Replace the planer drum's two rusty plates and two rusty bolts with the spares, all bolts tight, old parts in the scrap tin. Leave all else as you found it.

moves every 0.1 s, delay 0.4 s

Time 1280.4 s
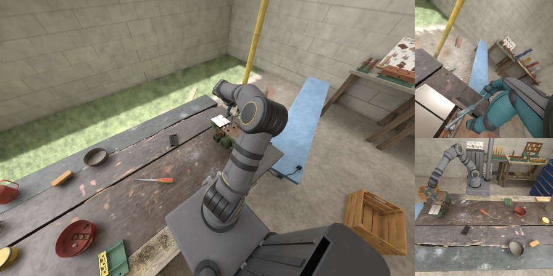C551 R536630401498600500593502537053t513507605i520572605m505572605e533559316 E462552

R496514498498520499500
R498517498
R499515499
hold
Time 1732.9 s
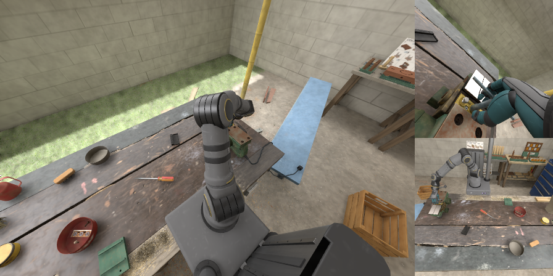C551 R531648398504600500459502591022t513522604i520557605m506557605e504559321 E462552

Rt500503500i500495500m500495500
Rt500503500i500495500m500495500
Rt500503500i500495500m500495500
Rt500503500i500495500m500499500
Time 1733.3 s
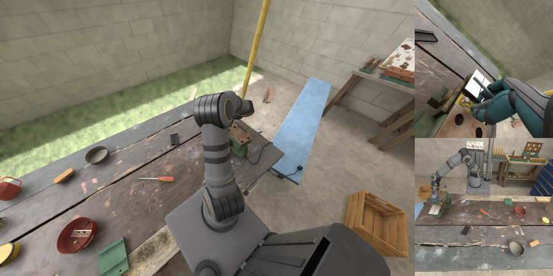C551 R531648398504600500459502591013t513526604i520552605m506552605e504559321 E462552

Rt500499500i500495500
Rt500503499i500499499m500497498
R500500500t500507497i499498498m499494497
Rt501508498
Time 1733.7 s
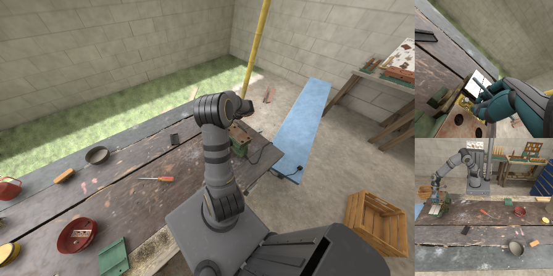C551 R531648398504600500459502591006t513528604i520546606m506548606e504559321 E462552

Ri499498499
hold
hold
Rt500506498
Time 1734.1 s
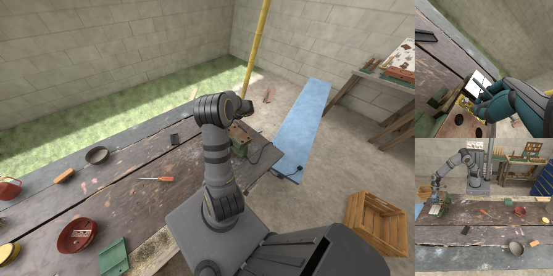C551 R531648398504600500459502591005t513529604i520545605m505547606e504559321 E462552

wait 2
R500492500499503500500
R499486500498508500500
R499484499497519499500
R499488499495530498500
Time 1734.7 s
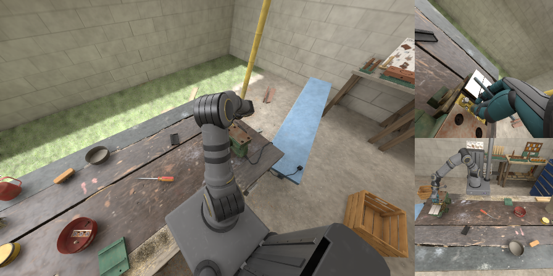C551 R531648398504600500459502591004t513530604i520545605m505547606e504559321 E462552

R499492499493540498500e467501490
R499494500492545498500e456510495
R499495500492548498500t500508498i499496499m500495498e447521500
R499494500493549498500t500509497i499495498e443531504
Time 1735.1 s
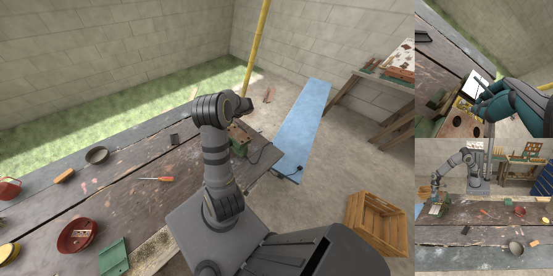C551 R531645397504600497469504595003t513530604i520545605m505546605e503558319 E462552

R499493500493550499500m500494498
R499493499494550500500
R500494499493551502500
R500495498493550503500m500494497
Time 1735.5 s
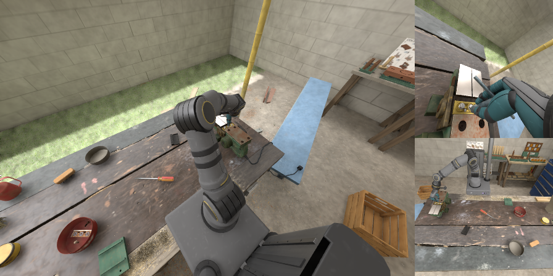C551 R531643396502599487514513598003t513530604i520545605m505546605e492559317 E462552

R501496498493549503500
R501496498494546503500
R501497498495539503500e499525516
R501497498496531502500
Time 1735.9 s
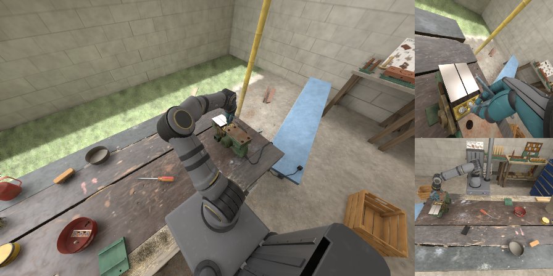C551 R530641396492598481560520577002t513530604i520544605m505546606e478571320 E462552

hold
R500499499499510501500
hold
hold
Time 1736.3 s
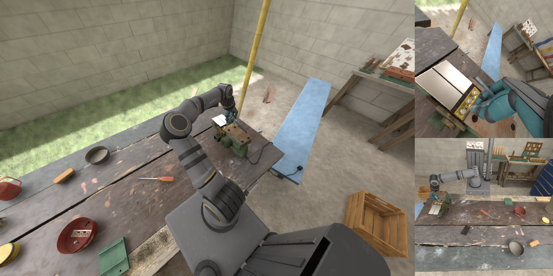C551 R530640395480596481587526541003t513530604i520544605m505546606e475580325 E462552

hold
hold
hold
hold
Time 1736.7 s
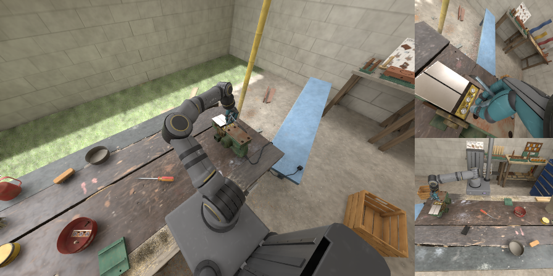C551 R530640395477596482591528530003t513530604i520544605m505546606e475583327 E462552

hold
R499501502498502499500
R497503503496505497500
R496506504494507496500
R495507503493507495500
R496509502494506496500
R497511502
R499510501
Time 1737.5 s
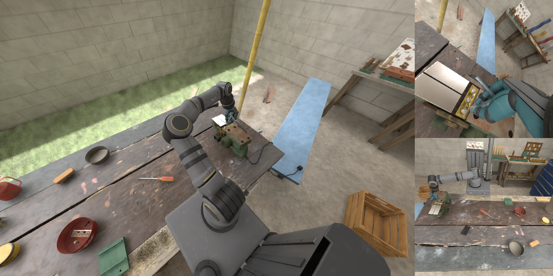C551 R530640395477596482592528528003t513530604i520544605m505546606e475584328 E462552

R499508501
R498505500
R497502499t501510497i499497499
R497501498
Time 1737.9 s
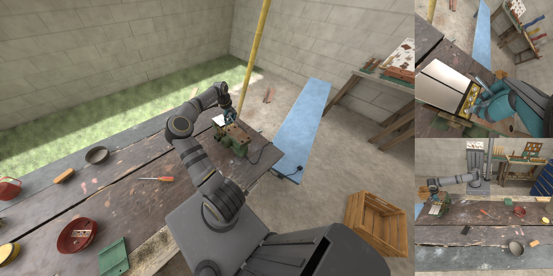C551 R529643396480595477595525520003t513530604i520544605m505546606e476588330 E462552

R496500497500500499500
R495500497504500493500
R494500496508501487500
R492499495512500482500
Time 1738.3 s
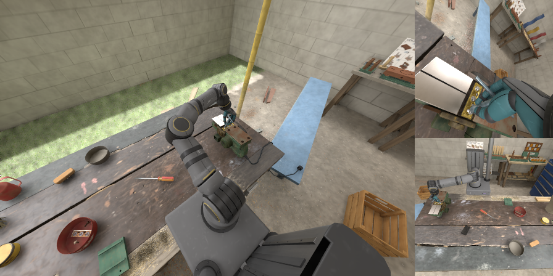C551 R528645396480595477595525519003t513530604i520544605m505546606e475589330 E462552

R492500495513500479500e463524472
R493500496513500480500
R494500497512500482500
R497500499
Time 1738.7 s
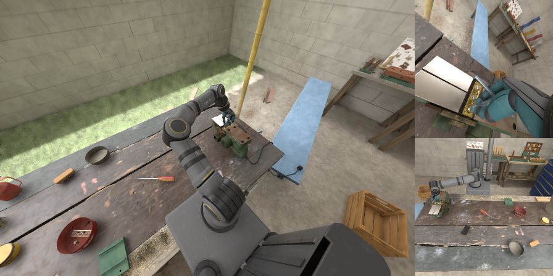C551 R527645395485597479596519520003t513530604i520545605m506546606e472590328 E462552

R500500500503500495500
hold
hold
hold
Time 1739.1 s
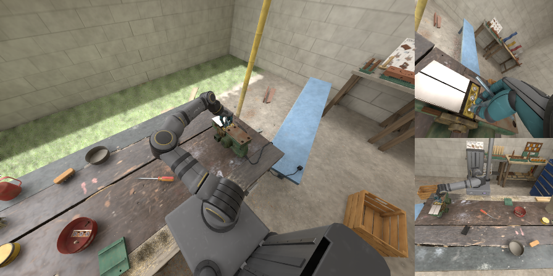C551 R526645394505600493598497521003t513530604i520545605m506546606e462596320 E462552

hold
hold
hold
R501501500
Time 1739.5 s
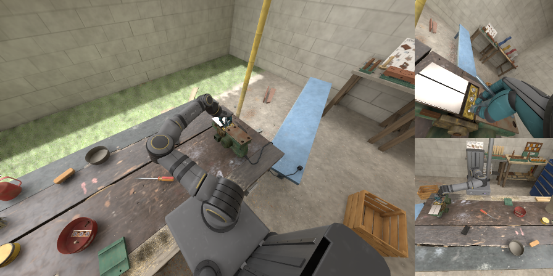C551 R526645394509599496598492521003t513530604i520545605m506546606e460598318 E462552

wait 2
Rt500507498i499497499m500495498
Rt500502499i500499499m500498499
Rt500499500i500501500m500501500
Rt500499500i500502500m500502500
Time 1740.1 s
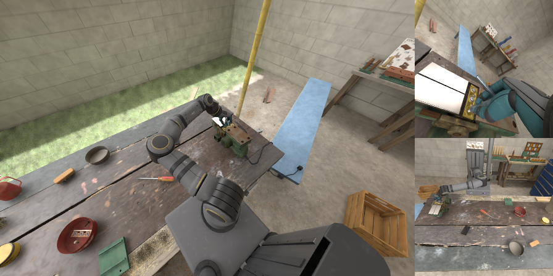C551 R526645394509599496598492521003t513530604i520545605m506546606e460598319 E462552

Rt500498500i500502500m500502500
Rt500498500i500503500m500503500
Rt500494500i500508500m500507500
Rt500491500i500511500m500511499
Rt500493500
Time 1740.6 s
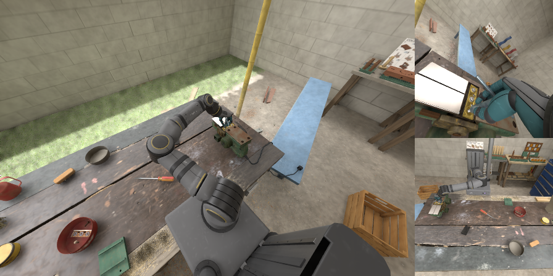C551 R526645394509599496598492521005t513528604i520546605m506547606e460598319 E462552

Rt500496500m500505500
hold
hold
R500498501500500501500t500497500i500503500m500502500
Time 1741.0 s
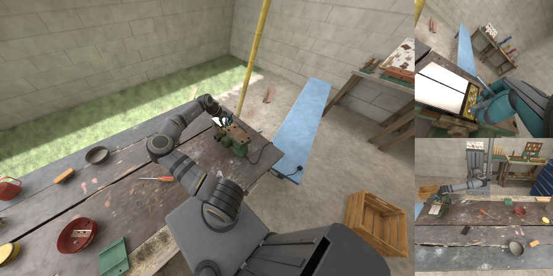C551 R526646394509599496598492521017t513524604i520553605m506554605e460598319 E462552

R500489501501500502500t500492500i500509500m500508500
R500478501502500504500t500487500i500513500m500513500
R501468501503500505500
R501463501503500506500
R501464501503500505500
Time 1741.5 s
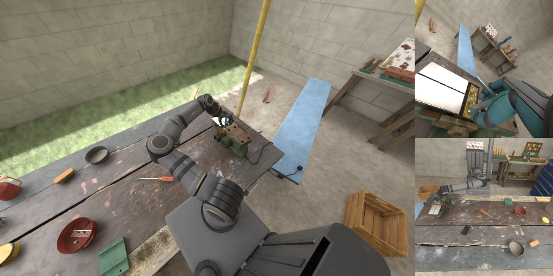C551 R526646394509599496598492521027t513519604i520559605m506559605e460598319 E462552

R501468501502500505500
R500478501
R500487500501500502500
hold
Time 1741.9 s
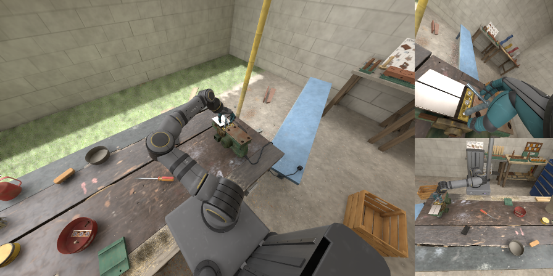C551 R526638395504600498598496521051t513508604i520571605m506571605e462593318 E462552

hold
hold
hold
hold
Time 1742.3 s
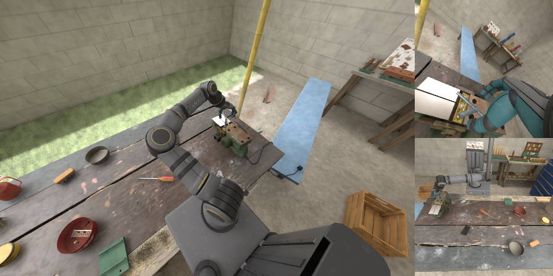C551 R526630395500600500598500520052t513506604i520571605m506572605e463588318 E462552

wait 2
R500500501500477500500e497486487
R500499500500454500500
R499499499500434500500
R500500497500426500500
R500502496500423499500
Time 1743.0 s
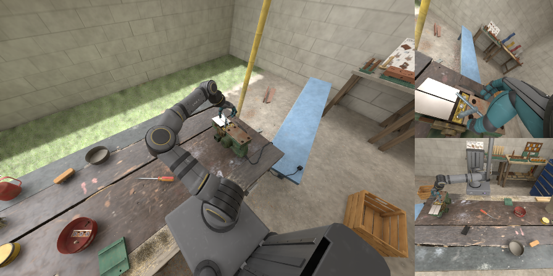C551 R525630395500600500598500521052t513506604i520571605m506572605e463588318 E462552

R500503496500422499500e605417475
R500500497501421499500e606441486
R500496499502421500500
R500492500503420500500
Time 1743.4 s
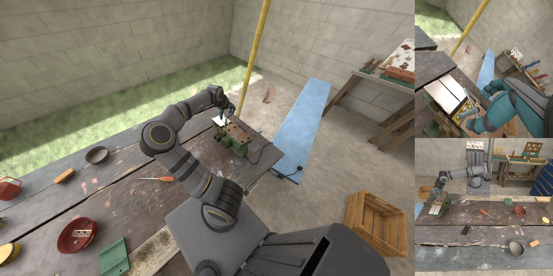C551 R525630395499600500573501568052t513506604i520571605m506572605e467572309 E462552

R500492501504420501500
R501494500503420501500
R502498499502424502500e522530552
R502504498500443502500
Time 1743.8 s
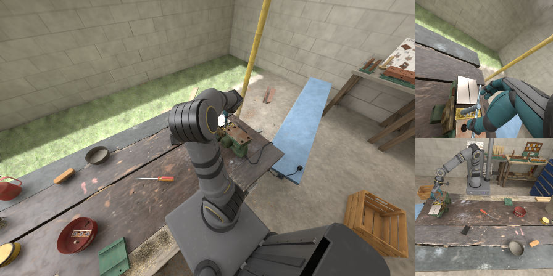C551 R525632393500600496501504600052t513506604i520571605m506572605e496551305 E462552

R502510498499465502500
R501516498
R500518499
R500514500
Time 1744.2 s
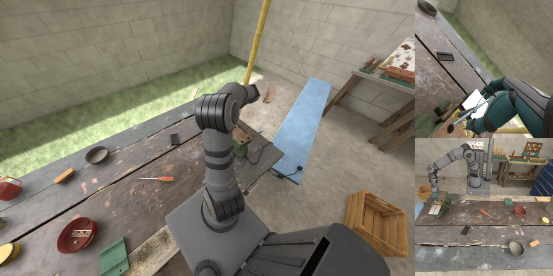C551 R525629394502600500428501569052t513506604i520571605m506572605e506555316 E462552

hold
hold
hold
hold
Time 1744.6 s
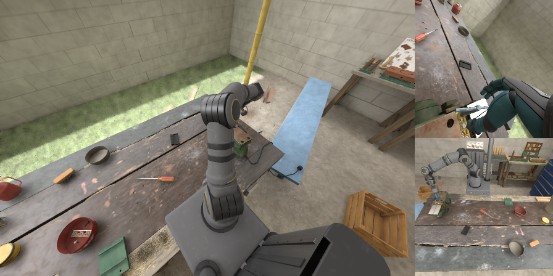C551 R526633393501600500410500544052t513506604i520571605m506572605e509560323 E462552

R499500500500515500500
R499500501500531500500
R498500501500544500500
R498499501501550500500
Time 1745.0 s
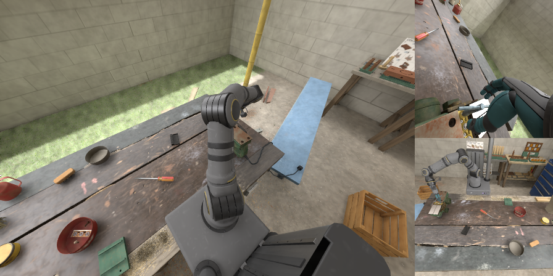C551 R525635393500600500410500544052t513506604i520571605m506572605e509561324 E462552

R499500501501552500500
R499499501501552500500e485483467
R500500501500552500500
R500500501500553500500
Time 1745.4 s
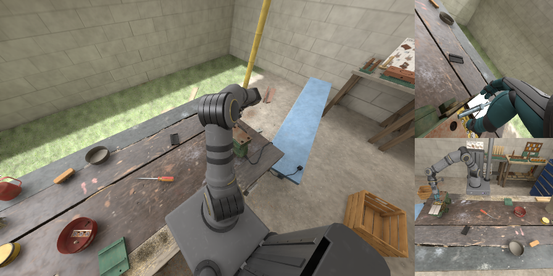C551 R525635393501600500427501568052t513506604i520571605m506572605e507557320 E462552

R500500502500553500500
R499500502501553500500e450512491
R499499503501553500500
R499498503502552499500
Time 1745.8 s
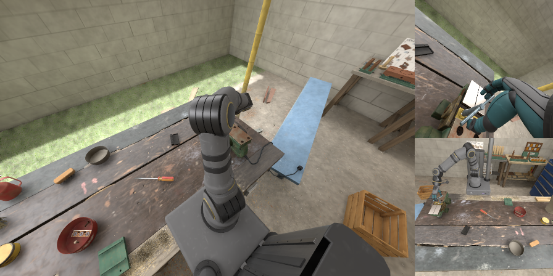C551 R525635394500600499473501596052t513506604i520571605m506572605e503552310 E462552

R500496504502553498500
R500496504502553498500
R500497503501553499500
R500498502501553499500
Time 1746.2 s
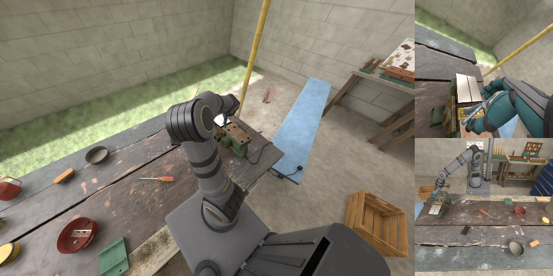C551 R525636394499600498528502596052t513506604i520571605m506572605e491553306 E462552

R501500501500553499500e475566525
R502500501500553499500
R502501501500554499500
R502501500500554499500
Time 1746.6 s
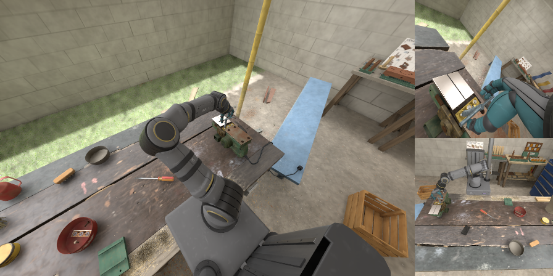C551 R525635395499600500573501568052t513506604i520571605m506572605e468572310 E462552

R502501500500554499500
R502500500500553500500
R503500499500553500500e535515537
R502500499500550500500
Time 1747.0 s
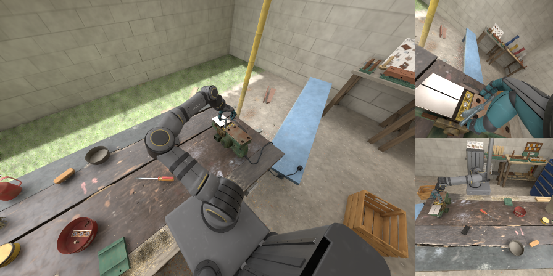C551 R526635395500600500598500519053t513506604i520571605m506572605e462589317 E462552

R502500499500538500500
hold
hold
hold
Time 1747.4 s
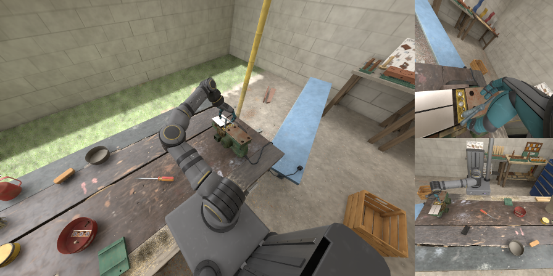C551 R526635395500600500593500464053t513506604i520571605m506572605e469596328 E462552

hold
hold
R499499501500475500500
R499497501500450500500e461492467
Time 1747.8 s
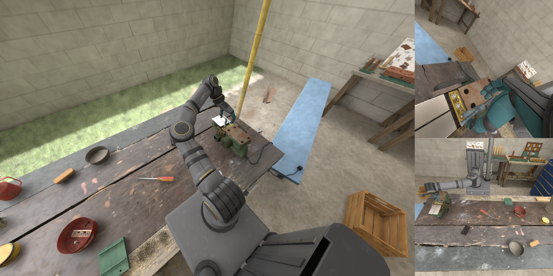C551 R526635395501600500581500442053t513506604i520571605m506572605e477598334 E462552

R497494500500429500500
R497491499500419499500
R498489498500415499500e473451444
R498489498500414498500
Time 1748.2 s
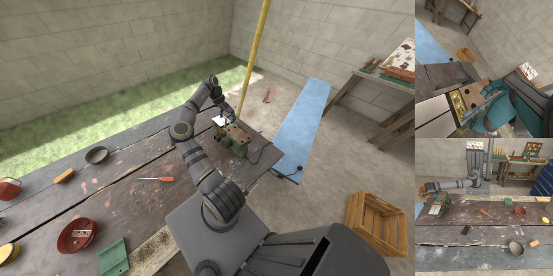C551 R526635395500600500586500449053t513506604i520571605m506572605e476598334 E462552

R499489497501416498500
R500491496501419498500
R501496496501421498500
R500499496501421499500e609422478
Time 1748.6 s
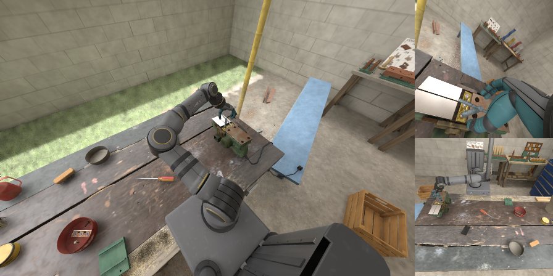C551 R525633395498600500596502529053t513506604i520571605m506572605e464590319 E462552

R500497497502418499500e601451492
R499493499503416500500
R500491500504414500500
R501493501503413501500
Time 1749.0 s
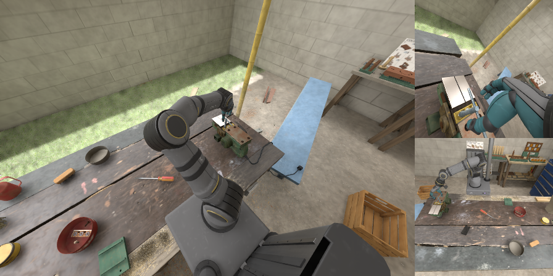C551 R525631394499600498542503591053t513506604i520571605m506572605e476562307 E462552

R502496500502413502500
R503499499501414503500e527539559
R503504498500432503500
R502509497499456503500
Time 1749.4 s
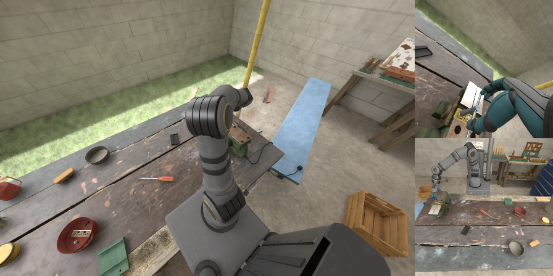C551 R525630393502600498458503591053t513506604i520571605m506572605e501551308 E462552

R501514497
R501517498499492501500
R499516500499515500500
R499511501500541500500
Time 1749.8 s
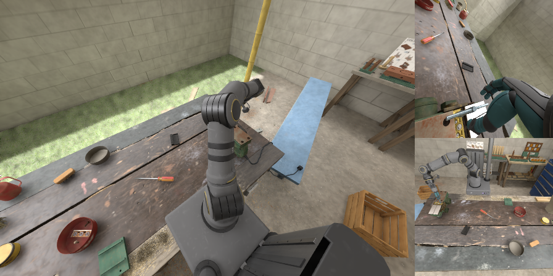C551 R525630393501600501405501530053t513506604i520571605m506572605e509560323 E462552

R498505501500564500500e478469461
R498501501500578500500e475465450
R498500501500583500500
R499500501500586500500
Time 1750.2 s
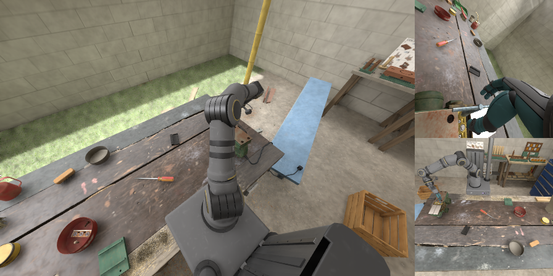C551 R526635393500600500403500526053t513506604i520571605m506572605e511564328 E462552

R500501500500585500500e460488461
R500501501501582500500
R500499503502579499500e405541496
R500495505503577498500
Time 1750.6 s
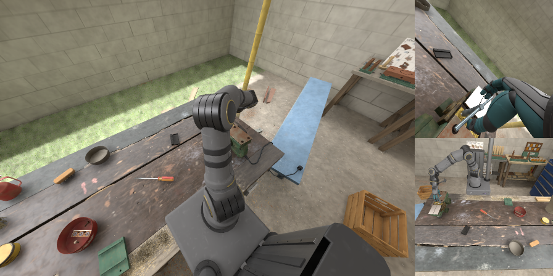C551 R525635394501600499449501586053t513506604i520571605m506572605e504555316 E462552

R499492506504577497500
R499492506503579497500
R500495504502582497500
R501499502500585497500e490582545
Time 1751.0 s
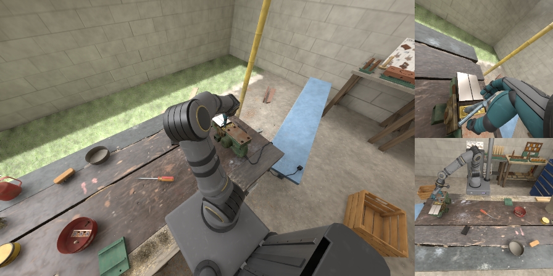C551 R525637393498600496531504595053t513506604i520571605m506572605e489555308 E462552

R503501500500587497500
R503502499499587498500
R504502498499580498500
R503501498498557498500
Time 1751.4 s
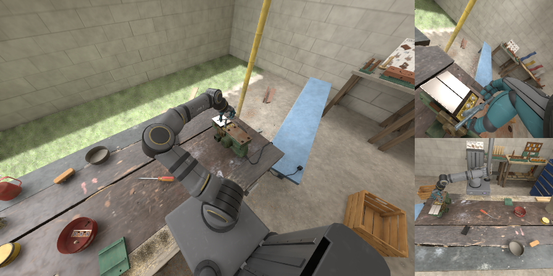C551 R526635395497600500591503542053t513506604i520571605m506572605e464581313 E462552

R502500498498525499500e521507518
R500498499499484500500
R498496500499451500500
R497493500500429500500e455480453
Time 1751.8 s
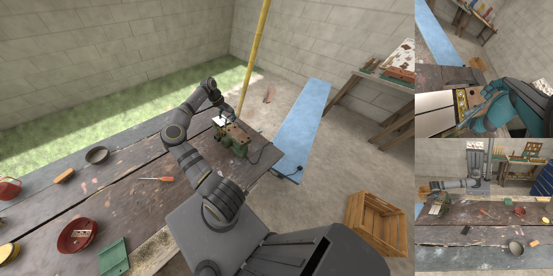C551 R526635395499600502591501458053t513506604i520571605m506572605e470597329 E462552

R497490499500419499500e460466445
R498489498500416499500e476449445
R499489497500415498500
R499490497501416498500
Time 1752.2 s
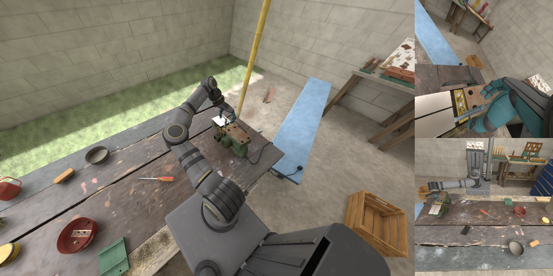C551 R526635395499600501595501469053t513506604i520571605m506572605e472597330 E462552

R500492496501417498500
R500496496501418499500
R500498496501418499500e610427481
R500496498502417499500e595458497
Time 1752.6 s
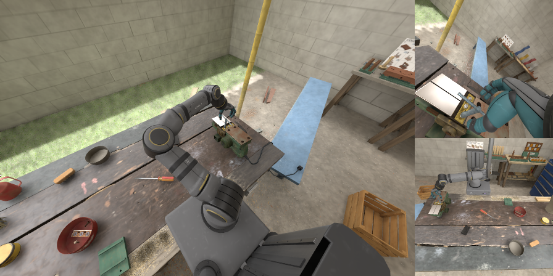C551 R525632395498600500585502553053t513506604i520571605m506572605e463584315 E462552

R500492500504415500500e567487516
R500491501504414500500e544507535
R501493501503413501500e532522549
R502497500502413502500e529533557
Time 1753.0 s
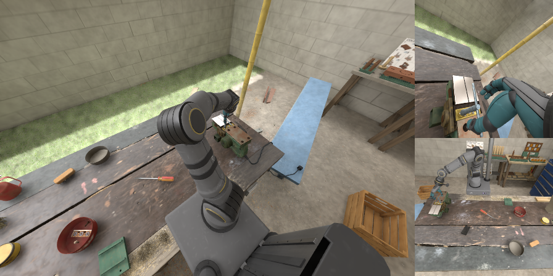C551 R525632393499600496516504599053t513506604i520571605m506572605e486555306 E462552

R503501498500417503500
R503506497499438503500
R502510497
R501515498
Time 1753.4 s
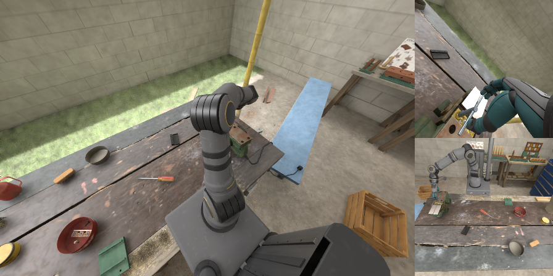C551 R525630394503600499434502575053t513506604i520571605m506572605e503553313 E462552

R500517499
R500514500
hold
hold
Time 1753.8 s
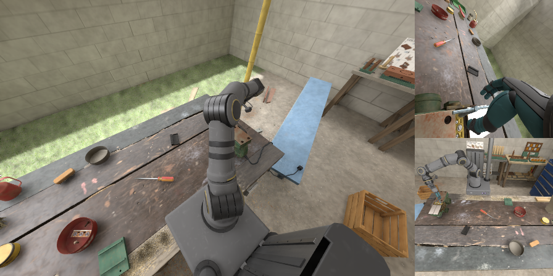C551 R526631393501600501402501522053t513506604i520571605m506572605e510563326 E462552

hold
hold
hold
hold
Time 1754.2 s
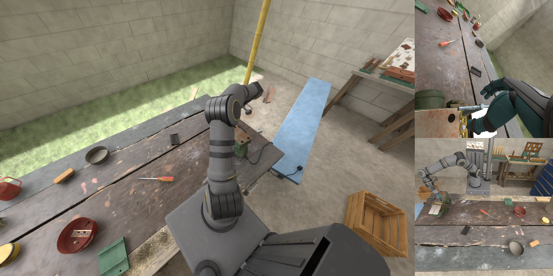C551 R526635393500600500402500519053t513506604i520571605m506572605e511565329 E462552

R499499500
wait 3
R498500501500524500500
R498500502500549500500e482474470
R497499501500571500500
R498499501501581500500
R499500500501585500500e474469446
